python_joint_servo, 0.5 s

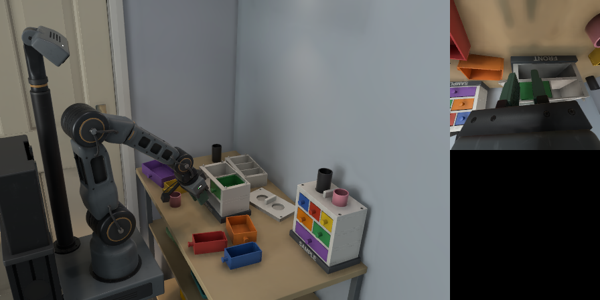R joints -11 -14 143 2 24 -4, 381 66 113, 44 10 -89, -22 97 0, 24. Torso joints 371. Base. Camera -142 -1053 870, 44 79 -42, 88 -47 2
arm.servo_j([-0.193, -0.245, 2.505, 0.037, 0.413, -0.063])
arm.gripper.move(0.024)
torso.move(0.371)
base.move(0.000, 0.000, 0.000)

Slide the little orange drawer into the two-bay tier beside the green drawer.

arm.servo_j([0.105, -0.119, 2.398, 0.514, 0.576, -1.075])
